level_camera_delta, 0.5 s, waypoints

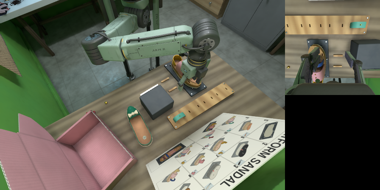R 147 528 331, 0 100 0, -87 0 -50, 74. Base. Camera 1441, -9 88 47, 99 11 0

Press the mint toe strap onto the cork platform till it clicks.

R464518392 B500500500
